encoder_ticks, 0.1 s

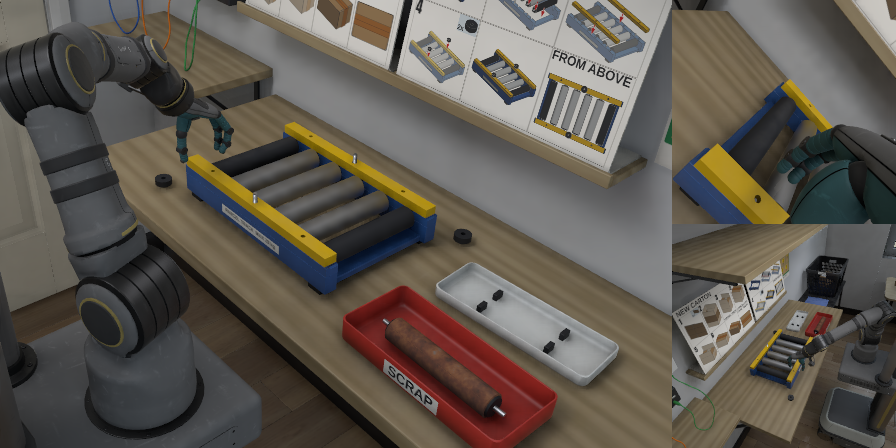R joints 73 -25 119 103 -11 43 61, 379 334 120, -1 -1 -100, 100 -3 -1, 56, tips 13 5 105, 17 73 106, 3 74 105. Torso joints 455. Base. Camera -259 -650 766, 58 59 -56, 74 -68 5
2877,1763,3402,3220,1921,2532,2747,56,13,5,105,17,73,106,3,74,105,455,0,0,2048

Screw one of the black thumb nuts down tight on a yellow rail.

2941,1655,3484,3066,1986,2596,2763,56,13,5,105,17,73,106,3,74,105,454,0,0,2048
